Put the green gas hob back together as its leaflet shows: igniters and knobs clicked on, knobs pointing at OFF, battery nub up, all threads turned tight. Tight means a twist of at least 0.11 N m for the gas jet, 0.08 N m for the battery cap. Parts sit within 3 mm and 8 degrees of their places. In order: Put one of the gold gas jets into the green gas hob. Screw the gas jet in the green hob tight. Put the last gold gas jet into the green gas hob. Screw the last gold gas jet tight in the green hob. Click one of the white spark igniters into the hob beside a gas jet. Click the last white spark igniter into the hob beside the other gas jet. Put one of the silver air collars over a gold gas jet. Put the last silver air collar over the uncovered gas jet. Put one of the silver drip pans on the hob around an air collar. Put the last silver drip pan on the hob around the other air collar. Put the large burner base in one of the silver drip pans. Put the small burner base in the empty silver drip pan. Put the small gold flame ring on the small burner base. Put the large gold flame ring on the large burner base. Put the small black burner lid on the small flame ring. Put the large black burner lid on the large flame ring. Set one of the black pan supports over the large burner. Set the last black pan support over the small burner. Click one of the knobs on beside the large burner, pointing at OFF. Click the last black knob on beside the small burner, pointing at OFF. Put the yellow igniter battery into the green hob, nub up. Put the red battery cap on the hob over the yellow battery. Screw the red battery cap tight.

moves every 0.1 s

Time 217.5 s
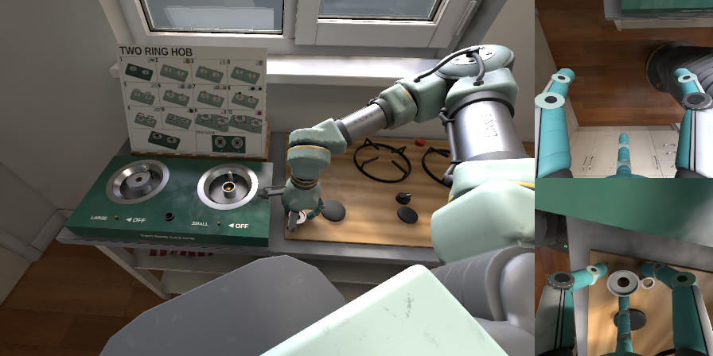C549 R518635334500600500538500593056t500464647i531518646m469518647e581547343 L372570281500600500590500543142t500582647i571459647m429459647e360529214 E475549

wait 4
R500499499
hold
hold
Rt500508500i493496500m507495500
Rt500502500i498499500m502498500
Rt500505499i493496498m507496498
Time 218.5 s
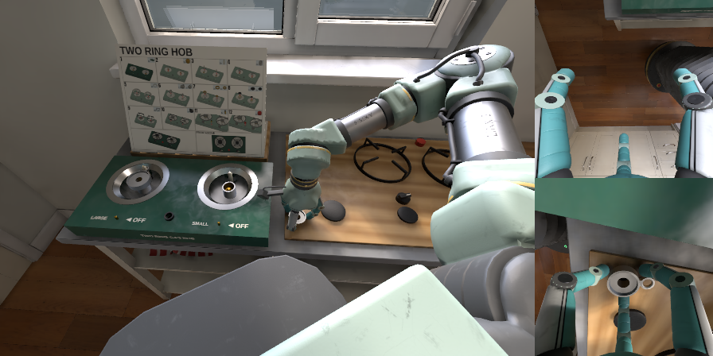C549 R518635334500600500538500593048t500468647i528516646m472516647e581547344 L372570282500600500590500543142t500582647i571459647m429459647e360529214 E475549

Rt500505500i496498500m505497500
Rt500504500m504498500
Rt500501500i500500501m501500500
Rt500504498i494496498m506496497
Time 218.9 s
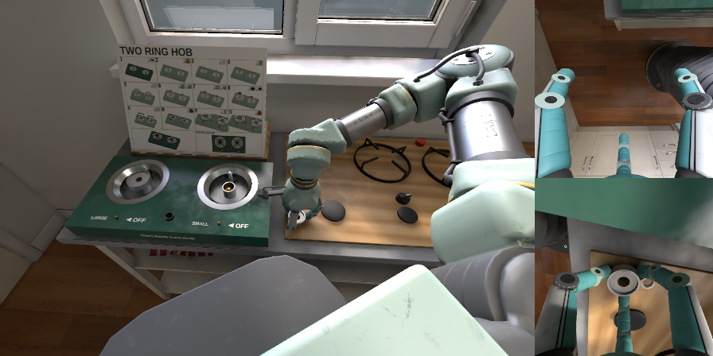C549 R518635334500600500538500593043t500470647i526515647m474515647e581547344 L372570282500600500590500543142t500582647i571459647m429459647e360528214 E475549

Rt500508497i489493495m512493495
R500491500t500510496i487492494m513492494
R499476500i488493495
R490461504500501500500m512493495
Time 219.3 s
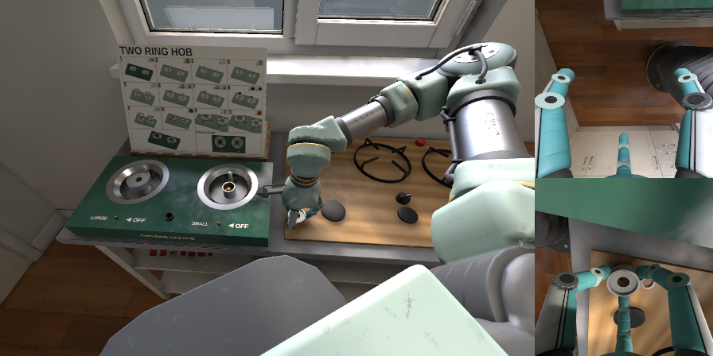C549 R517632334500600500538500593041t500471646i524514646m476514646e581545343 L372570281500600500590500543142t500582647i571459647m429459647e360528214 E475549

R476453510500503500500t500509497i488494495
R458458518500505500500
R444469524500506500500
R436483527500507500500
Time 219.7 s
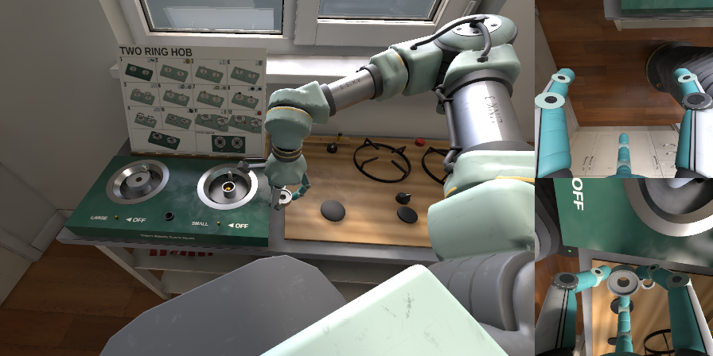C549 R505618340500600500542500591040t500471646i524514646m476514646e571537346 L372570282500600500590500543142t500582647i571459647m429459647e359528215 E475549

R433492528500507500500
R437497527500507500500
R443498525500505500500
R452499521501504501500
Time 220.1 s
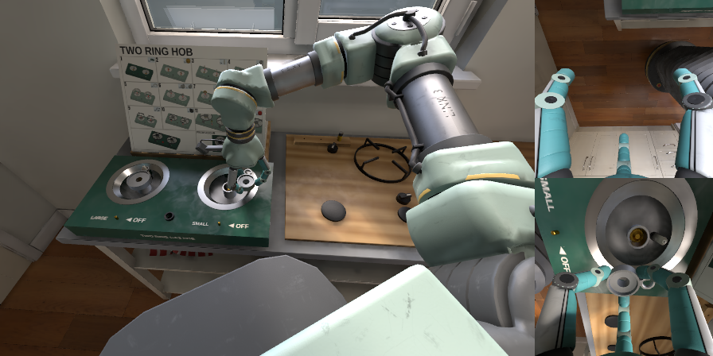C549 R482616350501600499550500587040t500471646i524514646m476514646e549536349 L372571281500600500590500543142t500582647i571459647m429459647e360528214 E475549

R462499516
R475499511
R488498506
R497499502
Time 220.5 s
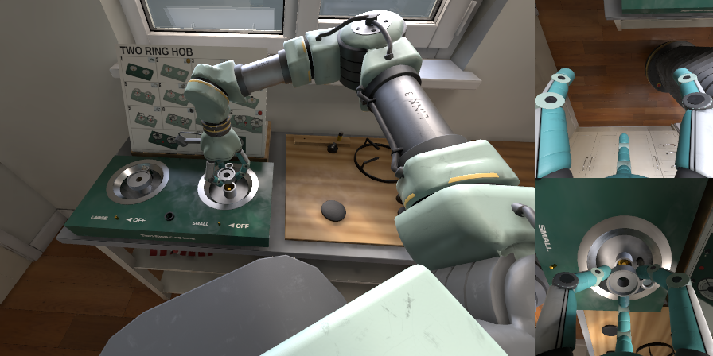C549 R471616355500600500551500586040t500471646i524514646m476514646e539538349 L372571281500600500590500543142t500582647i571459647m429459647e360528214 E475549

hold
hold
hold
hold
Rm511492495
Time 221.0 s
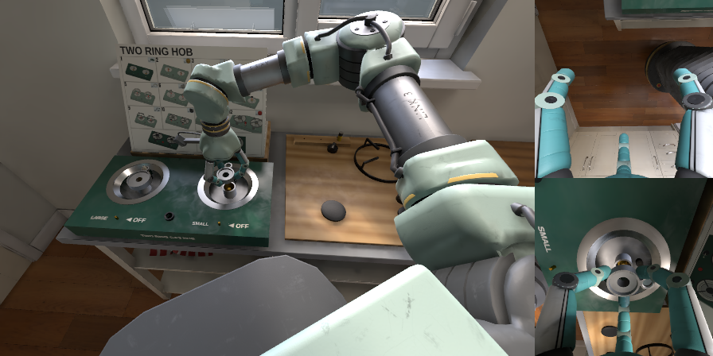C549 R470616355500600500551500586040t500471646i524514646m476514646e538538349 L372570281500600500590500543142t500582647i571459647m429459647e360528214 E475549

hold
hold
hold
hold
R502507500499499500500
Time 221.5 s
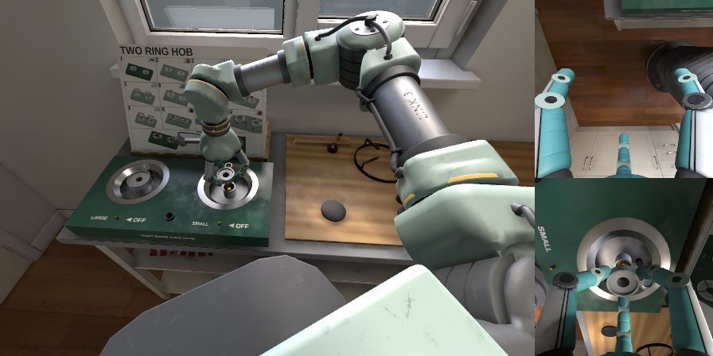C549 R470616355500600500551500586040t500471646i524514645m475514646e538538349 L372570281500600500590500543142t500582647i571459647m429459647e360528214 E475549

R503515500499497500500
R503520500
R502518500
R502515499
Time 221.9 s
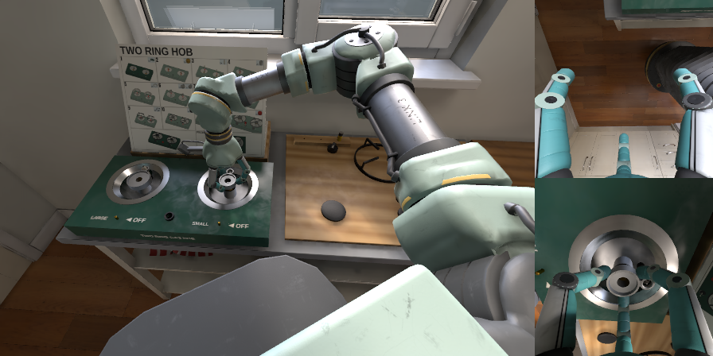C549 R471623355500600499549501587040t500471646i524514645m475514646e538542350 L372570281500600500590500543142t500582647i571459647m429459647e360528214 E475549

R501512499500500501500
R501507499
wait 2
R502498500500500500500t500507498i492495497m509495497
Rt500502499i497498499m503498499
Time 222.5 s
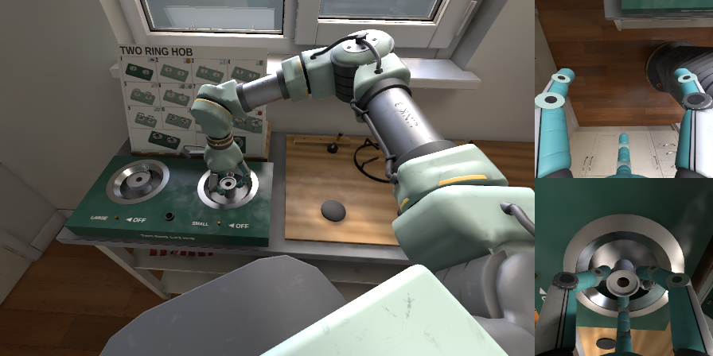C549 R471626355499600499549501587041t500471646i524514645m475514646e538544350 L372570281500600500590500543142t500582647i571459647m429459647e360528214 E475549

R501497500t500499500i501500500m499500500
R501494499t500498500i502501500m498501500
R501479499t500497500i503502500m497502500
R506465498t500496500i503502500m497502500
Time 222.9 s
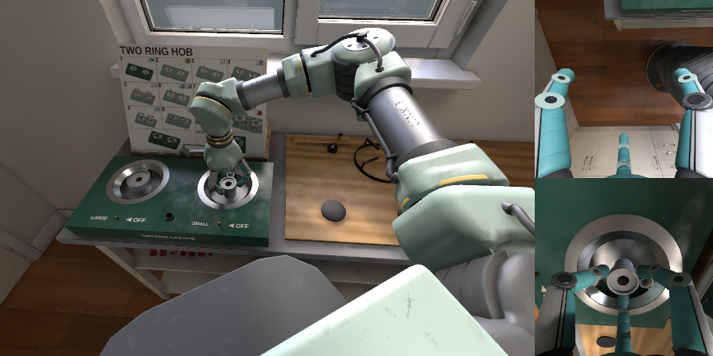C549 R471624355500600499549501587046t500468646i526515646m473515646e538543350 L372571281500600500590500543142t500582647i571459647m429459647e360528214 E475549

R527463495500503500500t500496500i505503500m495503500
R552472490500507500500t500497500
R573485487500512500500t500498500i504502500m497502500
R580492486499514500500i502501501
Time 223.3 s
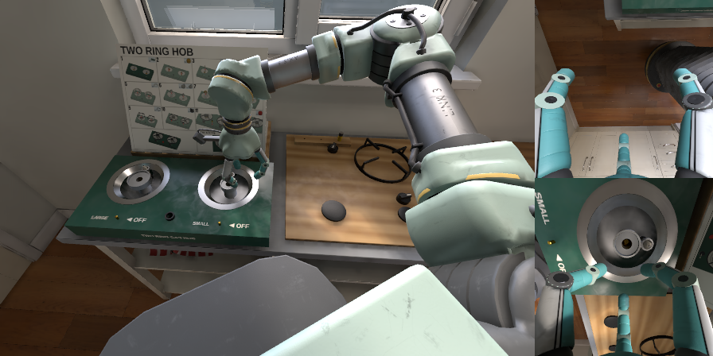C549 R485613353499600500555501584056t500464646i531518646m468518646e554535349 L373571281500600500590500543142t500582647i571459647m429459647e360528214 E475549

R581497485499516500500e575499484
R580498485499517499500e575500478
R580499485500519499500
R580499485500520499500
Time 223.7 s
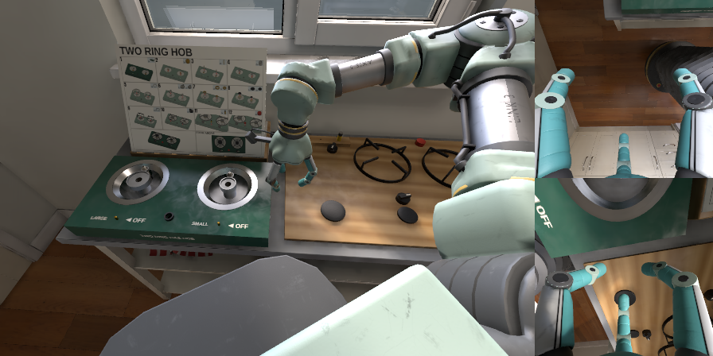C549 R514613348499600499571501570058t500463646i532519647m468518646e582536341 L372571281500600500590500543142t500582647i571459647m429459647e360529214 E475549

R580499485500521499500
R580499485499522499500
R580499485499523499500
R580499485500524499500
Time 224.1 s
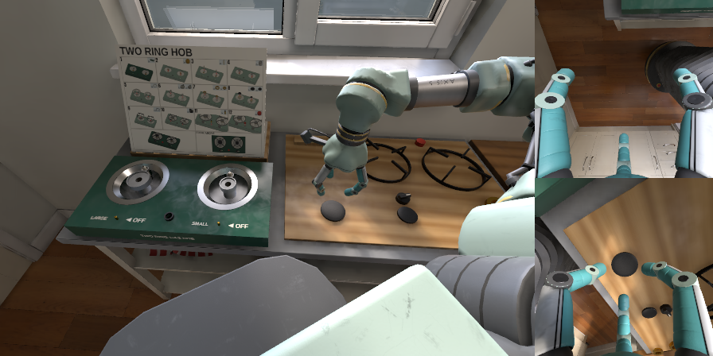C549 R542613343499600499587501549058t500463646i532519647m468518646e610543323 L372571282500600500590500543142t500582647i571459647m429459647e359529214 E475549

R579499485500524499500
R580499485500524499500
R580499485500524499500
R581499486500524498500
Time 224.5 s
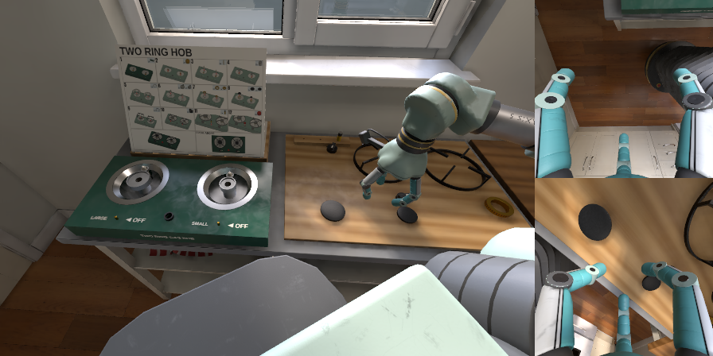C549 R571613338498600500598502521058t500463646i532519647m468518646e629560297 L372570282500600500590500543142t500582647i571459647m429459647e359529215 E475549

R580499485500524498500
R581499486499524498500
R581498485499523498500e509508447
R581498486500522498500e506504452
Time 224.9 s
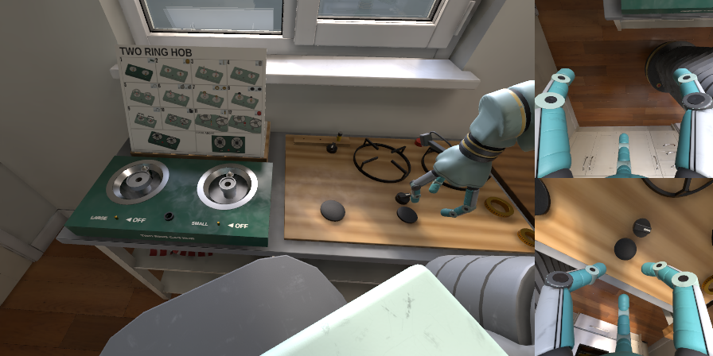C549 R599613333499600500600501491058t500463646i532519647m468518646e634568273 L372570282500600500590500543142t500582647i571459647m429459647e359529215 E475549

R581498486500520499500
R581498486500520499500
R581498486500518499500
R581499486500517498500
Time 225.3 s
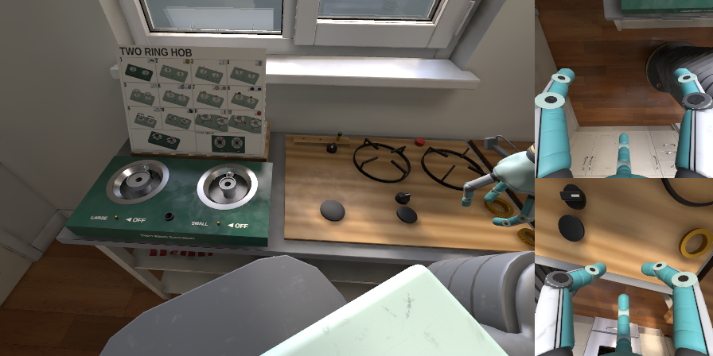C549 R628613328499600500594501466058t500463646i532519647m468518646e635567259 L372570282500600500590500543142t500582647i571459647m429459647e359529215 E475549

R580504486500515498500
R578510487500513499500e500497496
R569521488500509499500e499506502
R556530490501505499500
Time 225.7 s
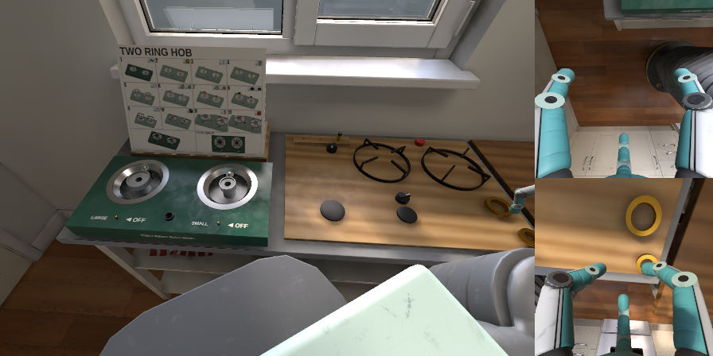C549 R655617323499600500587501451058t500463646i532519647m468518646e636565256 L372570282500600500590500543142t500582647i571459647m429459647e359529215 E475549

R537534494
R521532497
R508521500
hold
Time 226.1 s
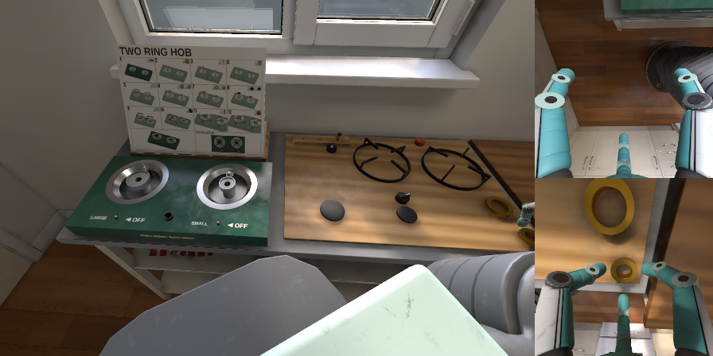C549 R665629322499600500586501450058t500463646i532519647m468518646e635570258 L372570282500600500590500543142t500582647i571459647m429459647e359528215 E475549

R500500500500500499500
hold
hold
hold
hold
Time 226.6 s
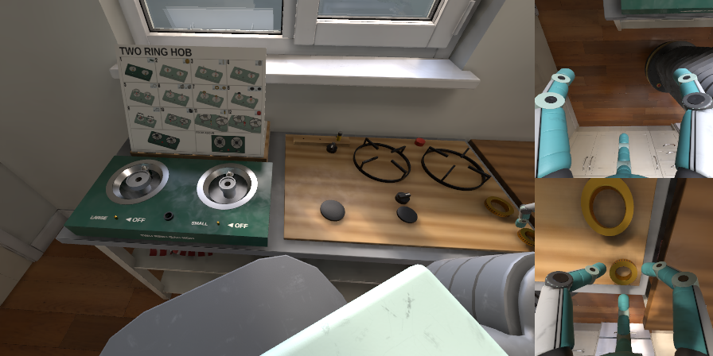C549 R665629322500600500586500450058t500463646i532519647m468518646e635570258 L372570282500600500590500543142t500582647i571459647m429459647e359528215 E475549

R500505498
R500512497
R500517497e497513500
R500517498
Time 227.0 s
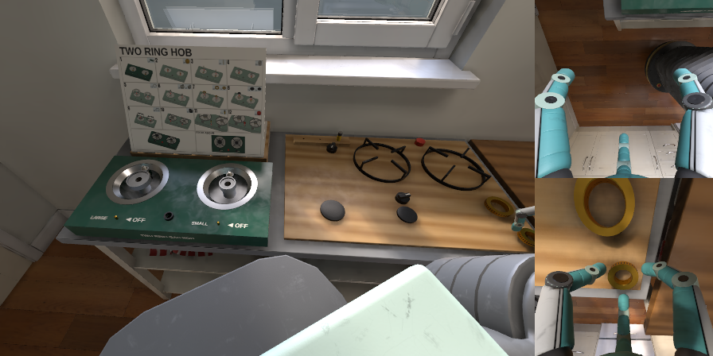C549 R665634321500600500586500450058t500463646i532519647m468518646e634572258 L372570282500600500590500543142t500582647i571459647m429459647e359529215 E475549

R500511499
hold
R499500499i501500500
hold
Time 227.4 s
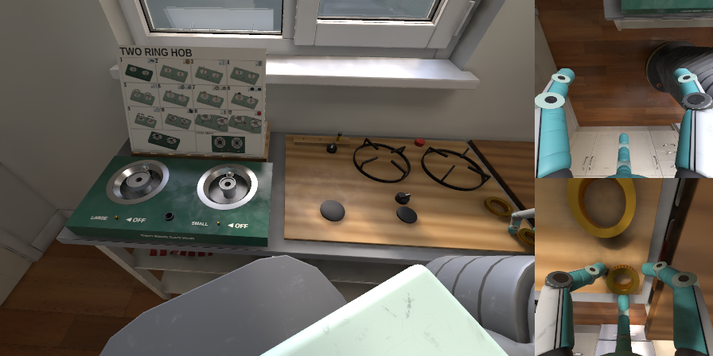C549 R665636321500600500586500450058t500463646i532519646m468518646e634575259 L372571282500600500590500543142t500582647i571459647m429459647e359529215 E475549

hold
Rt500503500i497498500m503499500 L500499499
Rt500511500i490494500m510495500
hold
Rt500501500i497498500m501499500
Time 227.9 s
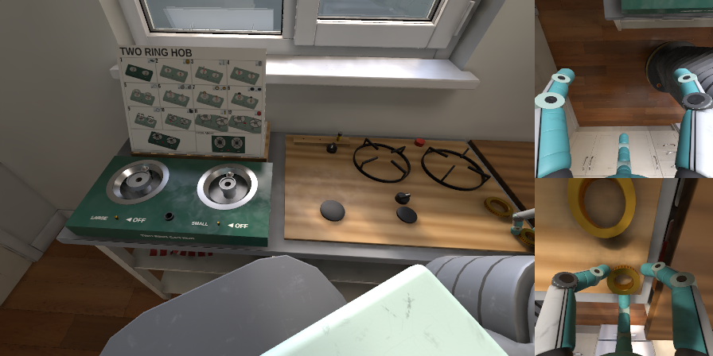C549 R666636321501600500586499450047t500470647i529517647m474516647e634575258 L372571282500600500590500543142t500582647i571459647m429459647e359529215 E475549

Rt500501499i494496498m503497498
Rt500505497i490494496m508494496
R499497499t500508497i487492495m511494496
R498482499
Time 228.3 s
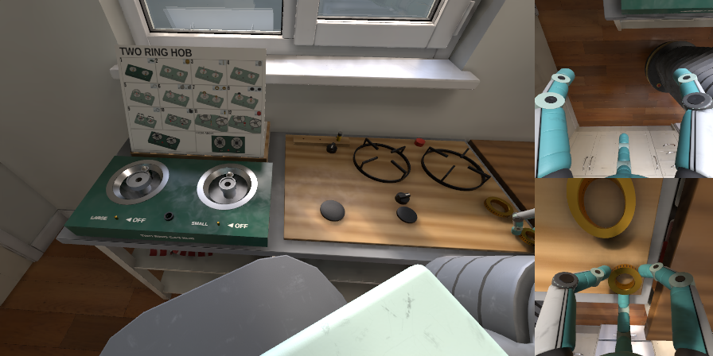C549 R665636321500600500586500450043t500471645i527516646m475514645e634575258 L372571282500600500590500543142t500582647i571459647m429459647e359529215 E475549

R495465500t500509497i486492495m512494496
R480450503i487493496e504477494
R463447505e503480493
R444456509e502487496
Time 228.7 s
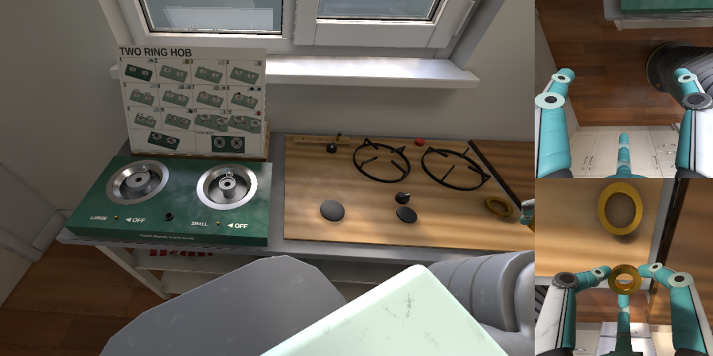C549 R659622322500600500586500450043t500471645i527515646m475514645e635568256 L372570282500600500590500543142t500582647i571459647m429459647e359529215 E475549

R432470511e501494501
R424485513500499501500e500503507
R422493513500499501500e499509514
R421497513e499509521
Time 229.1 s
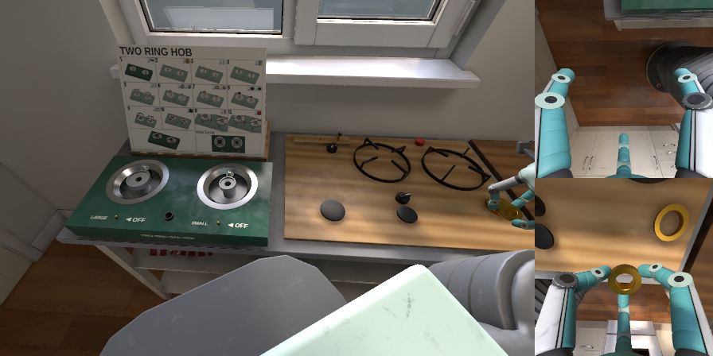C549 R634614327501600500587500450043t500471645i527515646m475514645e635567257 L372570282500600500590500543142t500582647i571459647m429459647e359528215 E475549

R421498513500499501500e498508530
R420498513e497506538
R421499513500499501500e495505545
R421499513500499501500e493501552
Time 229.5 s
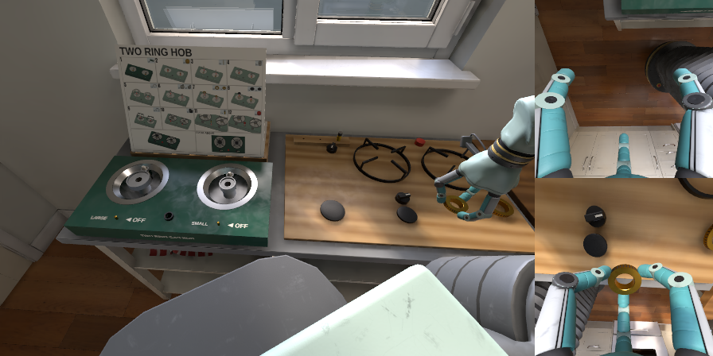C549 R606614332501600500587500451043t500471645i527515646m475514645e634570269 L372570282500600500590500543142t500582647i571459647m429459647e359529215 E475549

R421498513e489495560
R421498513500499501500e487483564
R422497513e482466569
R422498513500499501500e475452573
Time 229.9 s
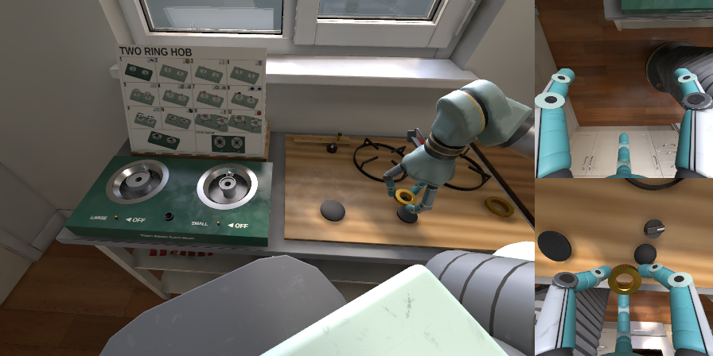C549 R578614336501600500588499453043t500471645i527515646m475514645e630564291 L372570282500600500590500543142t500582647i571459647m429459647e359528215 E475549

R421498513500499501500
R420499513
R420498513501499501500
R420499513
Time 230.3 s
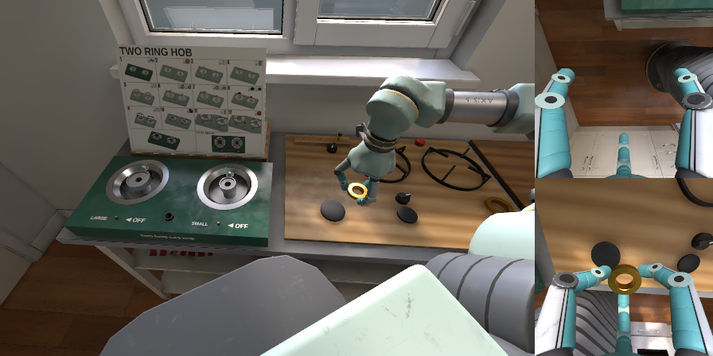C549 R550614341501600500589499454043t500471645i527515646m475514645e615546318 L372571282500600500590500543142t500582647i571459647m429459647e359529215 E475549

R420498513500499502500
R420499514500499502500
R421498514
R421499514
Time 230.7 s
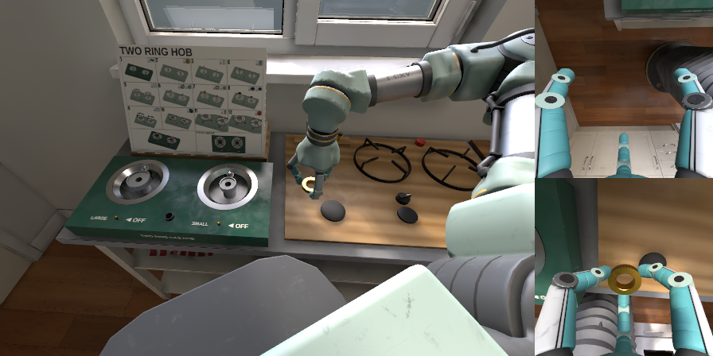C549 R522614346501600500589499455043t500471645i527515646m475514645e589538338 L372571282500600500590500543142t500582647i571459647m429459647e360529214 E475549

R421498513500499501500
R421498513
R422498513
R428499512
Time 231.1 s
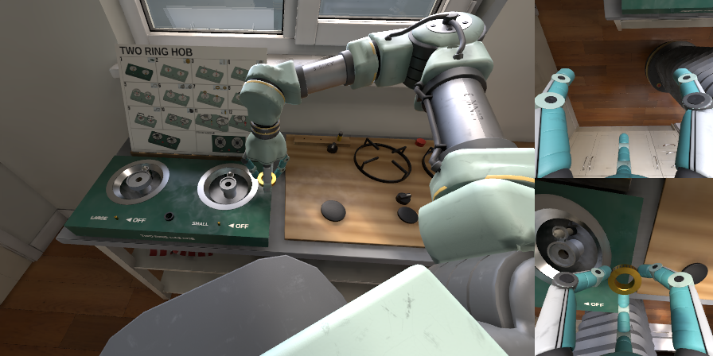C549 R494614351501600499590499456043t500471645i527515646m475514645e561537348 L372571281500600500590500543142t500582647i571459647m429459647e360529214 E475549

R436499511501500501500
R448498509
R461498507
R478498503
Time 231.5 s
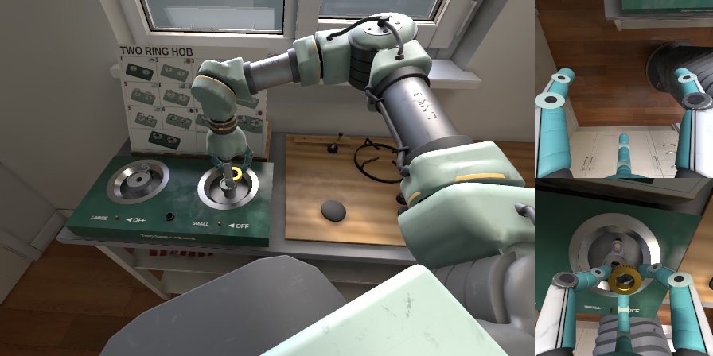C549 R473614354501600500590499456043t500471645i527515646m475514645e542538349 L372571281500600500590500543142t500582647i571459647m429459647e360529214 E475549

R491498501
hold
hold
hold
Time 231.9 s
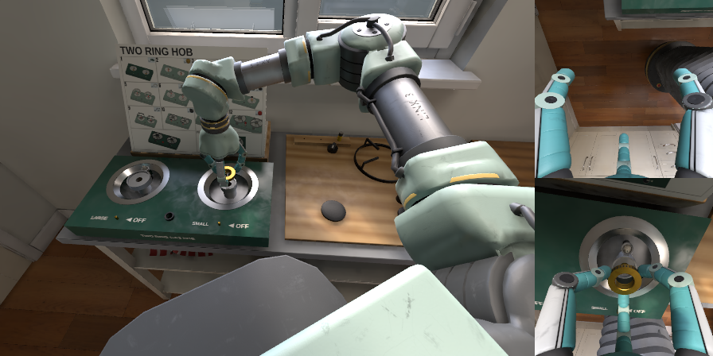C549 R470614355500600500590500456043t500471645i527515646m475514645e539538349 L372571281500600500590500543142t500582647i571459647m429459647e360529214 E475549

hold
hold
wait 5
R501510500
R501521500500500499500
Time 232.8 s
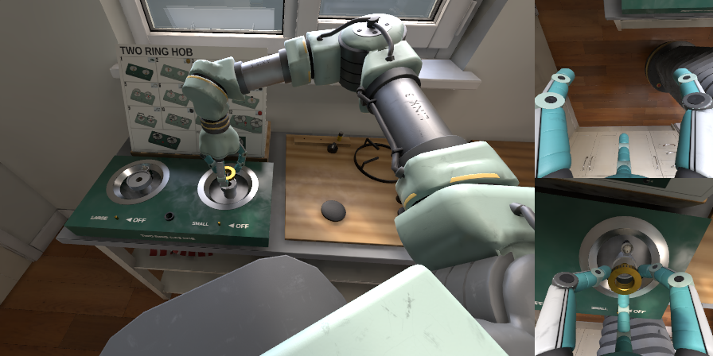C549 R470615355500600500590500456043t500471645i527515646m475514645e539539350 L372571281500600500590500543142t500582647i571459647m429459647e360529214 E475549

R502524499
R501517499
Rt500509498i486494495
hold
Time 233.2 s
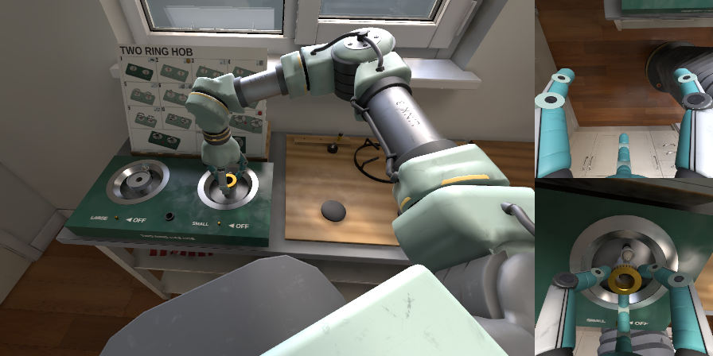C549 R470622355501600500590499456043t500472645i527516646m475514645e538543350 L372571281500600500590500543142t500582647i571459647m429459647e360529214 E475549

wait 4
R502499500
hold
R502500500
R502500499i487492495m513494495
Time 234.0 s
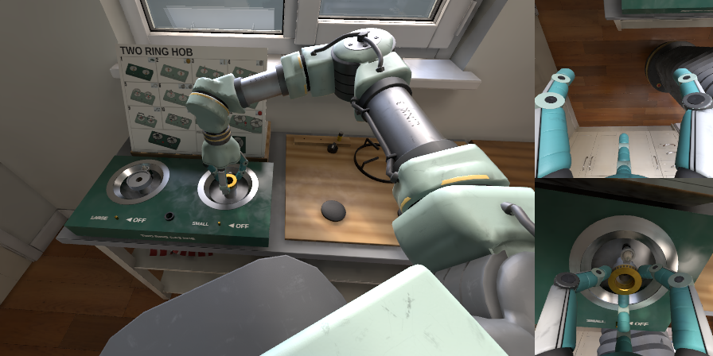C549 R471622355501600500590499456043t500472646i526516646m475514646e538543350 L372571281500600500590500543142t500582647i571459647m429459647e360529214 E475549

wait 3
Rt500504499i493496498m507497498
R502498500t500501500i499500500m500500501
Rt500499500i501501500m499501500
R503495499t500497500i502501500m498501500
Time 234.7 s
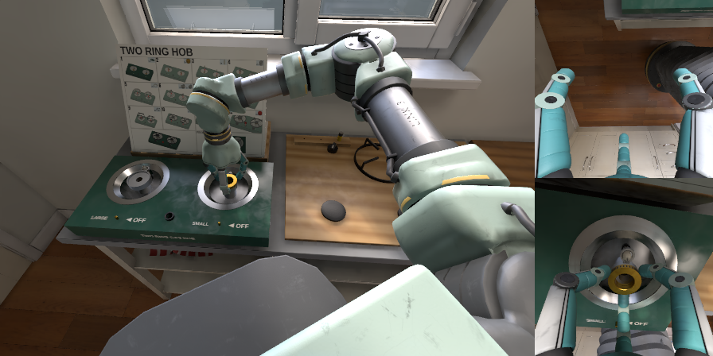C549 R471622355501600500590499456046t500470646i528517646m473515646e538543350 L372571281500600500590500543142t500582647i571459647m429459647e360529214 E475549

R508485499t500496500i503502500m497502500e505489499
R517474498t500491500i507504500m493504500e515481498
R540475497t500484499i510506500m489507500
R563484496t500488500i508504500
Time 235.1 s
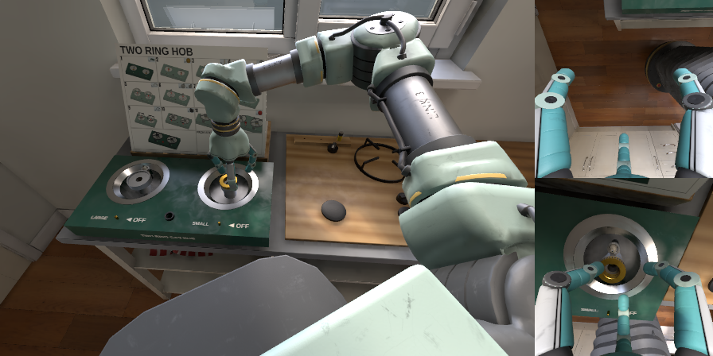C549 R479615354501600500590499456067t500457646i536521646m465520646e544538350 L373570281500600500590500543142t500582647i571459647m429459647e360528214 E475549

R579493496500501500500t500494500m494504500
R583497495
R583499494499502500500t500501500
R582499494
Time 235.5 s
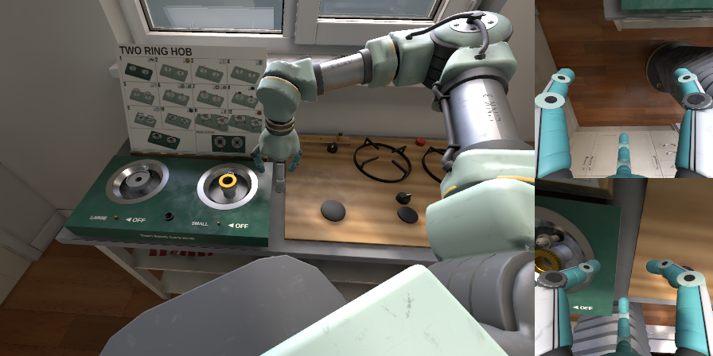C549 R508614353500600500589500454074t500454646i538522646m461522646e572537345 L372570281500600500590500543142t500582647i571459647m429459647e360528214 E475549

R582499494500502500500
R582499495500502500500
R582499495500502500500
R582499495500502499500
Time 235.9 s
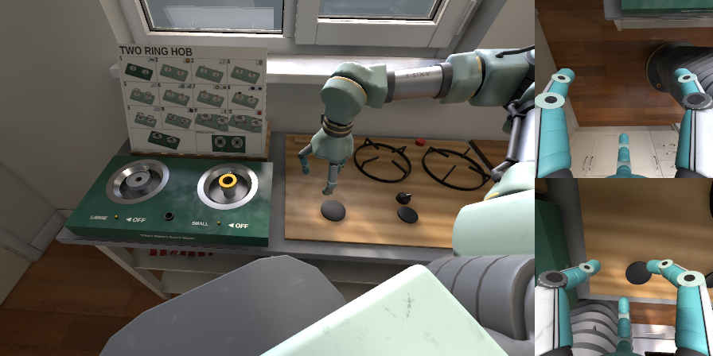C549 R538614352500600500588501452074t500455646i539522646m461522646e600540331 L372570281500600500590500543142t500582647i571459647m429459647e360528214 E475549

R581499494500502499500
R581499494500502499500
R582499495500502499500
R582499495500503499500
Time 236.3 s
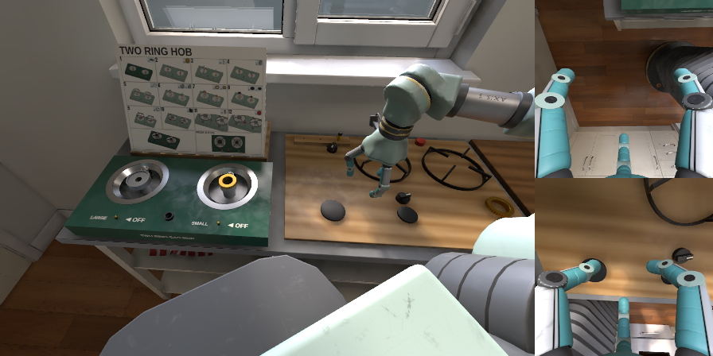C549 R567614350499600500587501450074t500455646i539522646m461522646e621551310 L372570282500600500590500543142t500582647i571459647m429459647e359528215 E475549

R582499495
R582499495500502499500
R583498495500502499500
R583498495500503499500
